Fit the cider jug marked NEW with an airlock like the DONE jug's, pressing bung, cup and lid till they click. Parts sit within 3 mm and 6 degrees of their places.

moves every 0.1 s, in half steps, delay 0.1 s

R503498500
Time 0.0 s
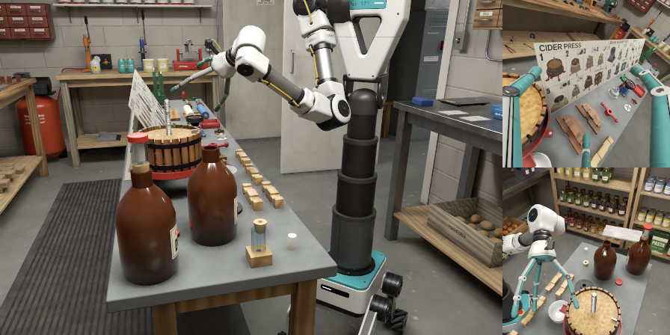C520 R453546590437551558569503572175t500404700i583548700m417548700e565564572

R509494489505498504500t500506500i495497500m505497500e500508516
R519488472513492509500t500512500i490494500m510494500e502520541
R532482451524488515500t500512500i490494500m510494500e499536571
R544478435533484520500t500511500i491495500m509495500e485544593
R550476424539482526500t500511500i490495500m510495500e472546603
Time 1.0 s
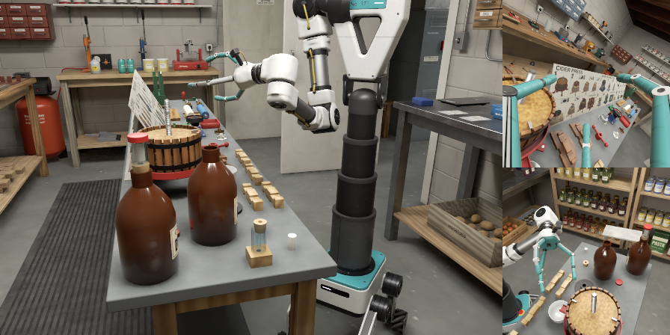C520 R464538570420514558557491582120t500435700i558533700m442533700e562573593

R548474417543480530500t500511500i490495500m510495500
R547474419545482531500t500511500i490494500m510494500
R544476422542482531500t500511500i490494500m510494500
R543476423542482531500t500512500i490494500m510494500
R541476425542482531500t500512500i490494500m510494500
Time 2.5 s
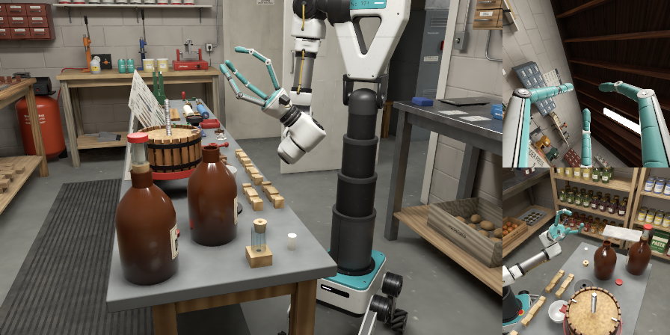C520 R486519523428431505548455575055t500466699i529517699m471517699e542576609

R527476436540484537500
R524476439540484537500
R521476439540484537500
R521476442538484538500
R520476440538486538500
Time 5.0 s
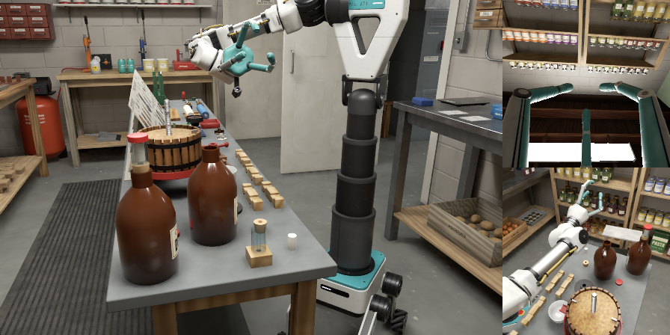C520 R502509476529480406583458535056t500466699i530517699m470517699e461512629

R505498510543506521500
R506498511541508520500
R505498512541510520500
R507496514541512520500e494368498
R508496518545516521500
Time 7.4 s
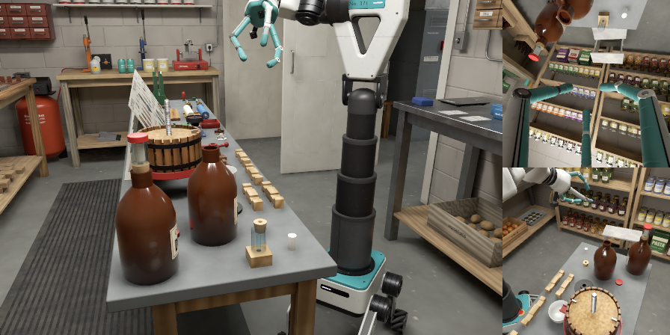C520 R504513486495559420597483481056t500466699i529517699m470517699e458458616

hold
hold
R506506500e492546506
R506520500e485600503
R504542501e482646503
R500560500e483672501
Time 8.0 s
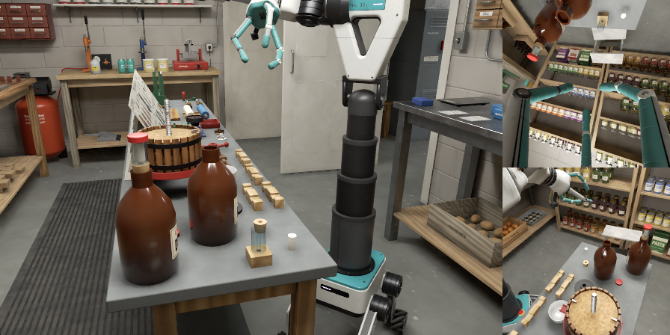C520 R505514486495560420597483481056t500466699i529517699m470517699e457462616

R499570502e489676501
R502568501e493666499
R502566501e497654497
R503564500e500648494
R504560501e502648491
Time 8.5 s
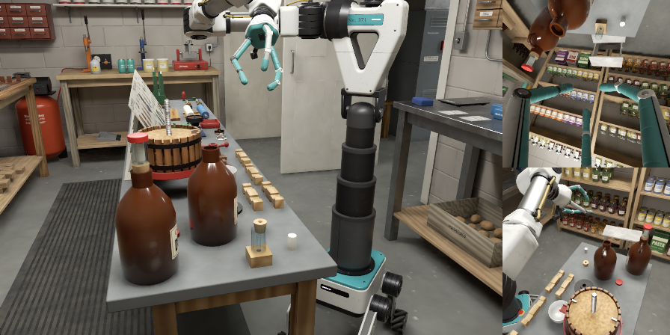C520 R504527486495560420597483481056t500466699i529517699m470517699e455493614

R503548500e503644487
R503530500e507626485
Re508588488
R503504503
hold
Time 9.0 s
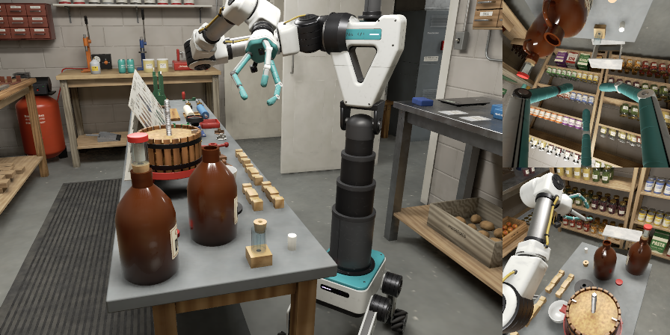C520 R504535485495560420597483481056t500466699i529517699m470517699e456518610

hold
hold
hold
R504510498507504498500
R505524497514506496500
R505542494525510493500
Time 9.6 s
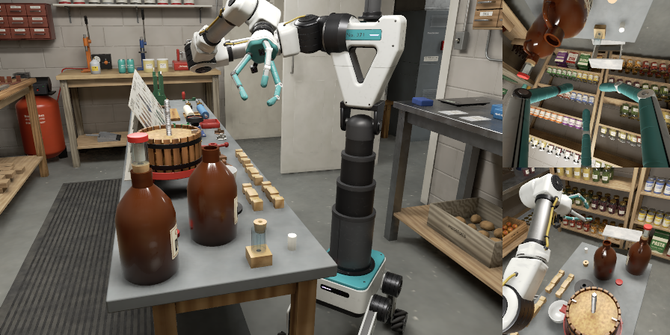C520 R504536486494561421596483480056t500466699i529517699m470517699e457521608

R505556491532512491500
R505566491538514490500
R505572488543516490500
R505576488545516488500
R505578488546518490500
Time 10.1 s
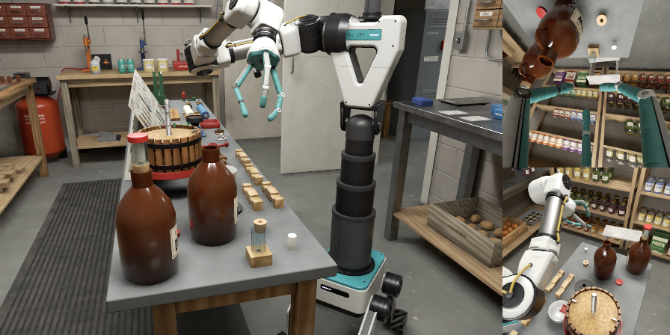C520 R504547485493575434594482470056t500466699i529517699m470517699e458522599

R504580490546518490500
R504580490546518490500
R505580488545518488500
R503582487545518488500
R503588487545518488500
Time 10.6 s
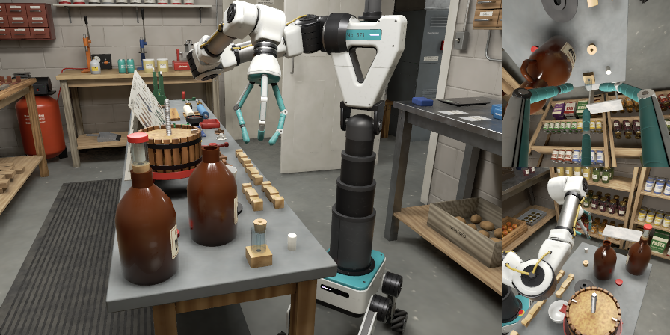C520 R504564485493592460588487454056t500466699i530517699m470517699e463525584

R502596489545516488500
R502612489543516490500
R504624490540516490500
R504630493532512493500
R504624495522510496500
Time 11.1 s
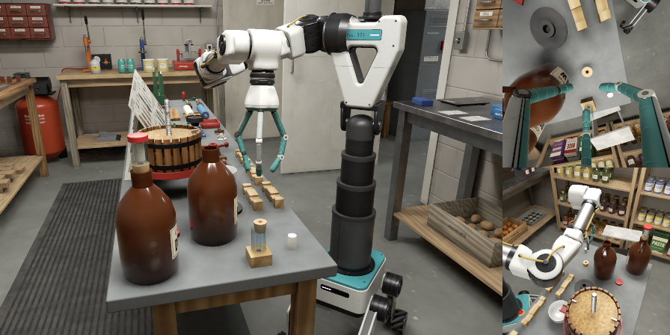C520 R504584484498599489582495442056t500466699i529517699m470517699e470530571

R501606498513506498500
R502586501
R502554501
R503530500
R503510500500500500500
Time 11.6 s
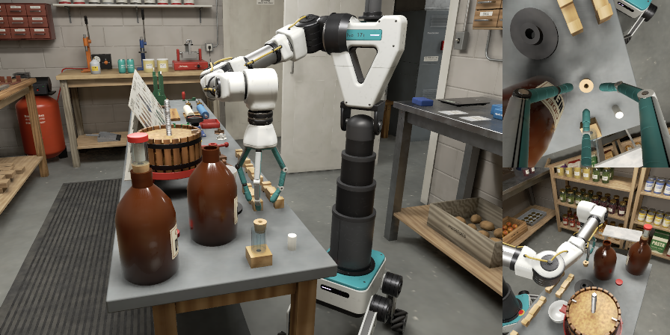C520 R504604484500600500579500438056t500466699i529517699m470517699e475538568

hold
hold
hold
R504512501
R504528501
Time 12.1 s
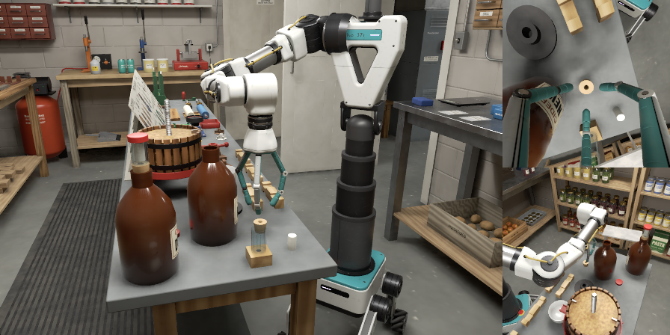C520 R504605484500600500579500439056t500466699i529517699m470517699e475538568

R503546503
R503552503
R502550501
R503542503
R503528503
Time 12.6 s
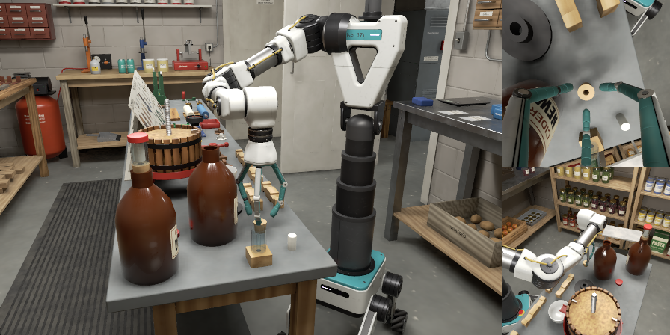C520 R505614484500600500579500438056t500466699i529517699m470517699e477541569

hold
hold
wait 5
R500496500
hold
hold
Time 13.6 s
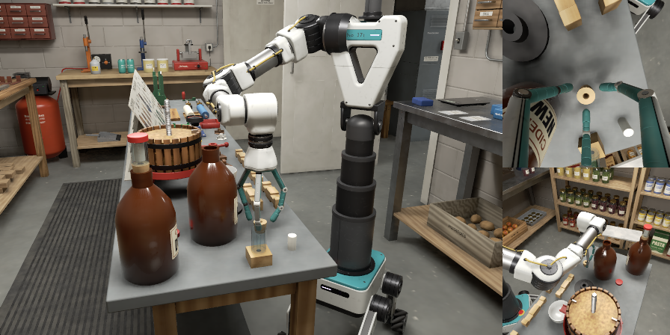C520 R505617484500600500579500438056t500466699i529517699m470517699e477543569

hold
hold
R503500500t500505500i496497500m504497500
R503504500
Rt500505500i496497500m504497500
Rt500505500i496498500m504498500
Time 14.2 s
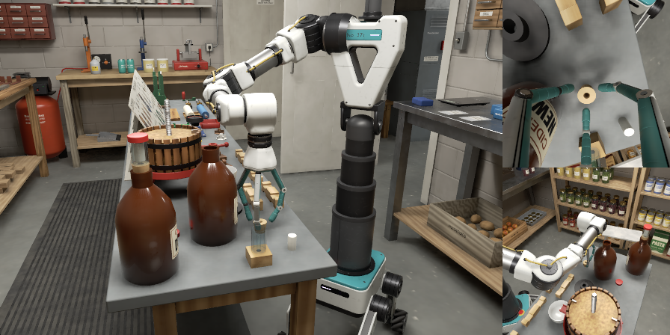C520 R504617484500600500579500438048t500470699i527515699m473515699e477543569

Rt500505500i496498500m504498500
Rt500505500i496498500m504498500
Rt500505500i496498500m504498500
Rt500505500i496498500m504498500
Rt500505500i496498500m504498500
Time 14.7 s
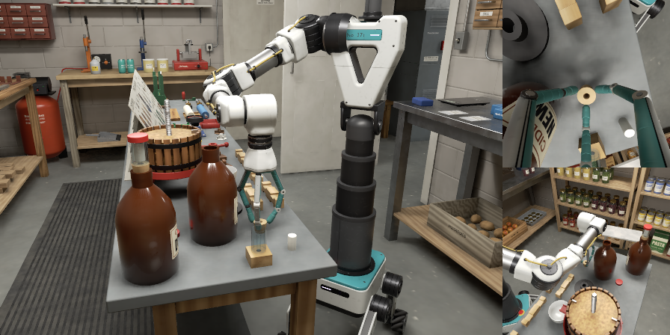C520 R504617484500600500579500438035t500477699i521512699m479512699e477543569

Rt500499500i500499500m504498500
Rt500502499i498499499m502499499
Rt500508498i490494497m509495497
R502494501t500515495i482490494m515491494
R502490501t500513496i484491495m514492495
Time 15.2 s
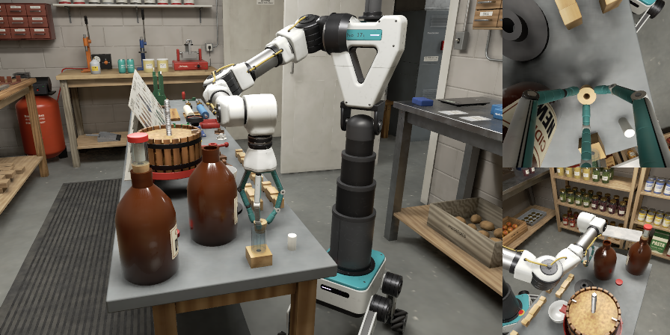C520 R504617484500600500579500438030t500479699i520511699m482511699e477543569

R502476501t500511497
R503462500i486490495m514491495
R500438500500496500500
R496416499500494500500
R489392498500488500500
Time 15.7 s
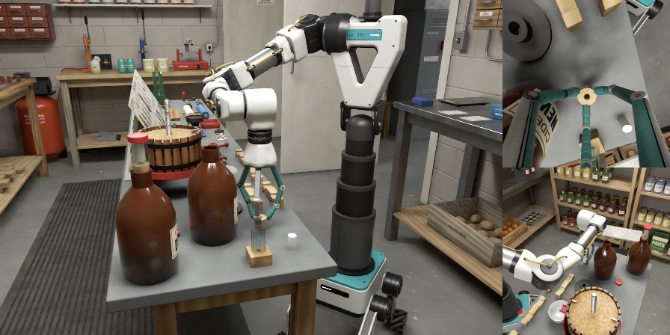C520 R504613484500600500579500439028t500481699i518511699m482510699e476541569

R480374496500482500500
R474362496502478501500
R471358496502476501500
R470356495502474501500e482418490
R468356494500474500500e481402491
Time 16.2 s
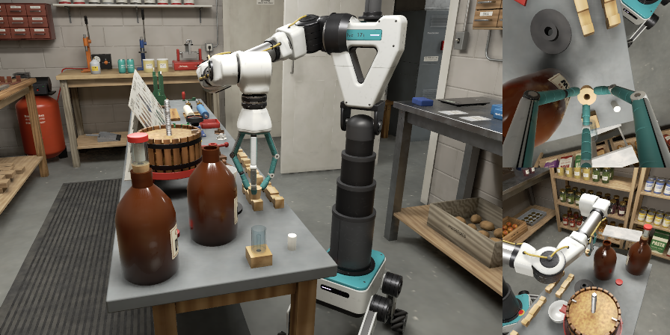C520 R500591484500600500585500448028t500481699i518511699m482510699e473531567

R466356494500474500500e480388496
R461360493500474500500e483384498
R445370490500470500500e489388498
R428382488500466500500e494398498
R414400486500464500500i486490495m514493495e498420499
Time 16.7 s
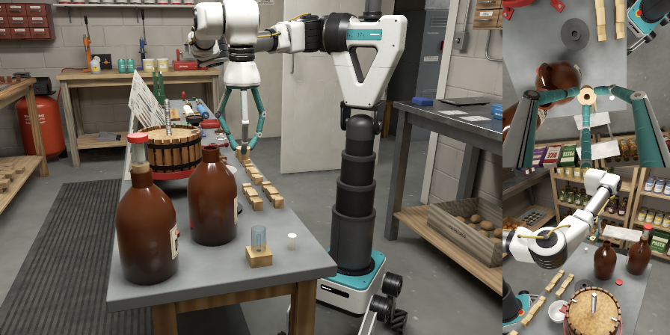C520 R493564482500600500593500464028t500481699i518511699m482510699e470511566

R410422485500466500500e503438497
R424456487499472502500
R443484490500480503500
R466500494500488503500
hold
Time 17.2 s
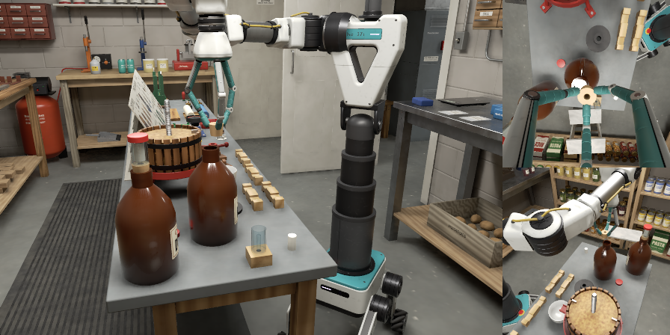C520 R477551479500600500599500484028t500481699i519511699m483511699e470499566

hold
hold
R504498501
hold
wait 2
Ri485491495m513491496
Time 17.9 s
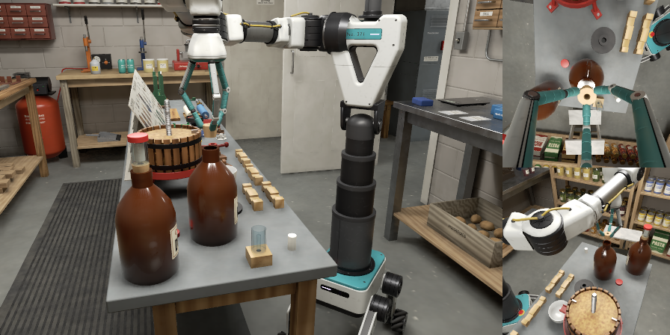C520 R475552479500600500599500486028t500481699i519511699m483511699e470499566

R504498501
hold
hold
R503510500
R503522500
R503536500
